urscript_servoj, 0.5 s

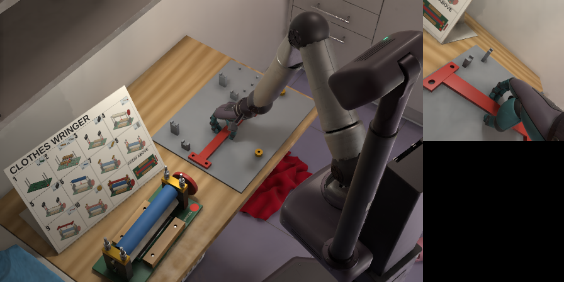R joints 11 48 9 114 -24 -17 3, 536 25 23, -1 0 -100, 96 27 -1, 38, tips 15 20 125, 23 73 125, 6 74 125, -10 40 66, -21 39 60. Torso joints 709. Base. Camera -411 837 1534, 49 -39 -78, -62 -78 0
servoj([0.1868, 0.8314, 0.1523, 1.9859, -0.4171, -0.2949, 0.0480])
rq_move(153)
set_thumb([0.015, 0.020, 0.125])
set_index([0.023, 0.073, 0.125])
set_middle([0.006, 0.074, 0.125])
set_ring([-0.010, 0.040, 0.066])
set_little([-0.021, 0.039, 0.060])
set_torso([0.709])
set_base([0.000, 0.000, 0.0000])

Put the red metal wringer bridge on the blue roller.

servoj([0.1864, 0.8325, 0.1515, 1.9863, -0.4166, -0.2952, 0.0476])
rq_move(228)
set_thumb([0.017, 0.051, 0.116])
set_index([0.022, 0.053, 0.122])
set_middle([0.006, 0.055, 0.120])
set_ring([-0.010, 0.040, 0.064])
set_little([-0.021, 0.039, 0.057])
